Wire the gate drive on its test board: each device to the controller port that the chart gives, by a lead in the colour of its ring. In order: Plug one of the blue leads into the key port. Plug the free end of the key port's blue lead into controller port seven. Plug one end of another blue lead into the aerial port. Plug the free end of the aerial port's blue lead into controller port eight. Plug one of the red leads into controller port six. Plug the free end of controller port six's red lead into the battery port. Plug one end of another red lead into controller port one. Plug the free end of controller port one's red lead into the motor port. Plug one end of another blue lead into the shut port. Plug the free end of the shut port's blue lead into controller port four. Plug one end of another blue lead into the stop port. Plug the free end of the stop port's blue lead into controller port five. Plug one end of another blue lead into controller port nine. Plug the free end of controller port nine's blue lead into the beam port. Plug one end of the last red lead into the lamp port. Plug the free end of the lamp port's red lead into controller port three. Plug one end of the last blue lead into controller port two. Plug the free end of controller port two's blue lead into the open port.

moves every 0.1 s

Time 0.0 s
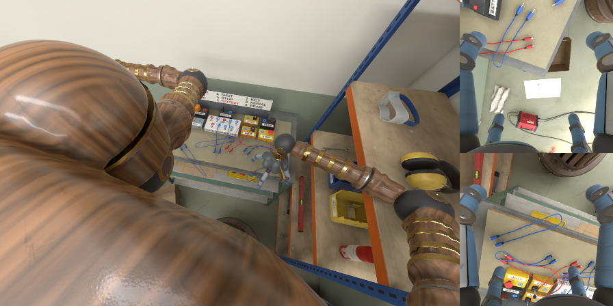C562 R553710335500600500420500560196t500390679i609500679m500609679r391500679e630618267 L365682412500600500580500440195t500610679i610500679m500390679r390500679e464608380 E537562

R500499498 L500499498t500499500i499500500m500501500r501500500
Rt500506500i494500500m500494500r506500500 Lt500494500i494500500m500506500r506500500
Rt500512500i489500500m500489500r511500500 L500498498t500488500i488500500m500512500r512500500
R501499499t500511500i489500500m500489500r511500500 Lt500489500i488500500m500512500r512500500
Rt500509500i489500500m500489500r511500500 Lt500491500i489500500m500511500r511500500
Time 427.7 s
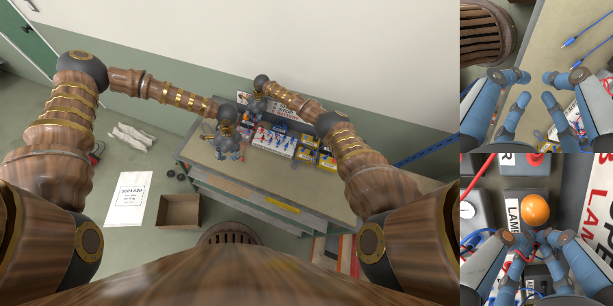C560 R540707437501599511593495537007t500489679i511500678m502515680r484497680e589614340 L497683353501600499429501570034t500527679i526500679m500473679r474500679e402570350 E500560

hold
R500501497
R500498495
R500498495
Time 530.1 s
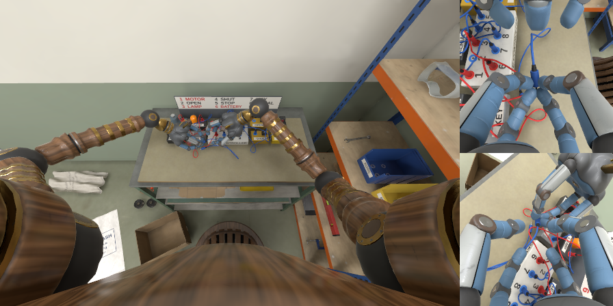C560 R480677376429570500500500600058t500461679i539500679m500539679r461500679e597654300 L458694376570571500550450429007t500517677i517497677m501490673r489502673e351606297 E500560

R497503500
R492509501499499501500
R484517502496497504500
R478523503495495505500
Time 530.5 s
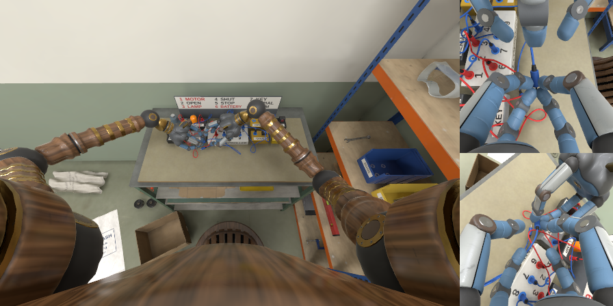C560 R477680377428570498498502600058t500461679i539500679m500539679r461500679e594654302 L458694376570571500550450429007t500517677i517497677m501490673r489502673e351606297 E500560

R476525501496496504500
R478522499498498503500 L501499499500500499500
R486514497
R493505497
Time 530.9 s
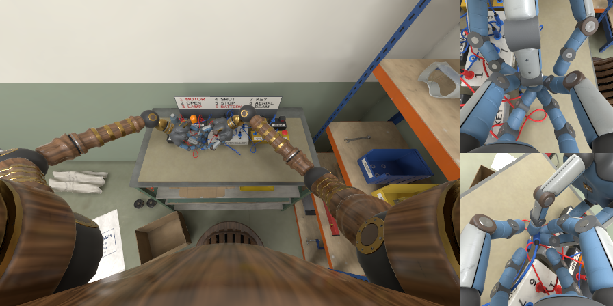C560 R466690377425565490492507599058t500461679i539500679m500539679r461500679e587654304 L458694376571570500550450429007t500517677i517497677m501490673r489502673e351607297 E500560

R498501498e500497504
hold
hold
hold
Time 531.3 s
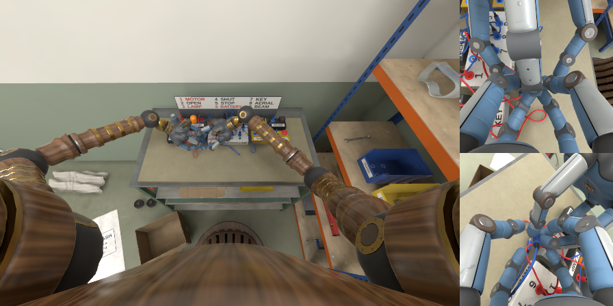C560 R465691377425565490493507600058t500461679i539500679m500539679r461500679e587654305 L458694376571570500550450429007t500517677i517497677m501490673r489502673e351607297 E500560

hold
hold
Ri490500500r509500500
Ri489500501r511500501
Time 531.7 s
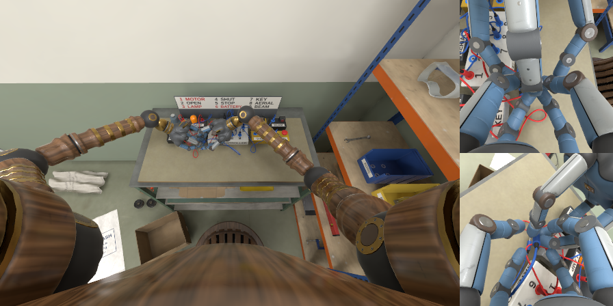C560 R465691377425565490493507600058t500461679i537500679m500539679r462500679e587654305 L458694376571570500550450429007t500517677i517497677m501490673r489502673e351607297 E500560

Ri489500501r511500501
Ri489500501r511500501
Ri489500500r511500500
Ri489500500r511500500
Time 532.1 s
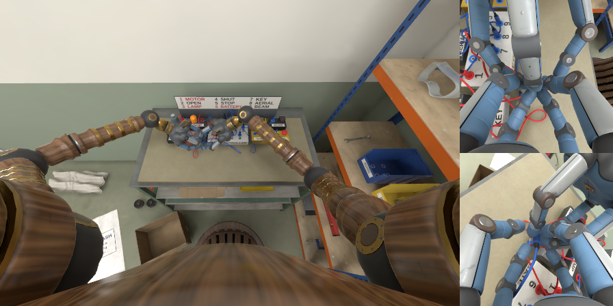C560 R465691377425565490493507600058t500461679i524500681m500539679r476500681e587654305 L458694376571570500550450429007t500517677i517497677m501490673r489502673e351607297 E500560

Ri489500498r512500498
hold
hold
Ri494500498r505501498
